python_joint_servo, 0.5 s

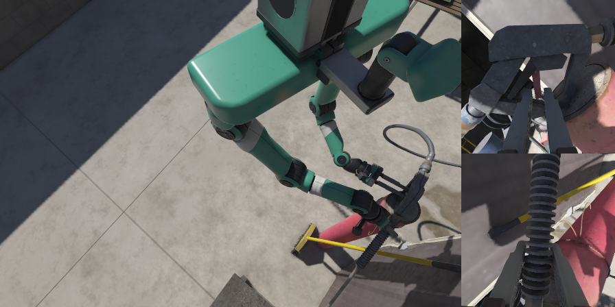R joints -33 33 61 0 -51 -59, 499 128 1187, 57 38 -73, -81 8 -59, 34. L joints -11 -10 82 60 38 86, 416 255 1220, 93 38 5, 32 -71 -62, 16. Torso joints 621. Base. Camera 340 -353 2241, -37 13 -92, 52 85 -9
right.servo_j([-0.579, 0.577, 1.065, 0.006, -0.889, -1.037])
right.gripper.move(0.034)
left.servo_j([-0.186, -0.170, 1.423, 1.052, 0.672, 1.497])
left.gripper.move(0.016)
torso.move(0.621)
base.move(0.000, 0.000, 0.000)

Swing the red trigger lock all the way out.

right.servo_j([-0.580, 0.576, 1.051, 0.000, -0.874, -1.029])
right.gripper.move(0.000)
left.servo_j([-0.169, -0.152, 1.406, 1.037, 0.657, 1.509])
left.gripper.move(0.000)
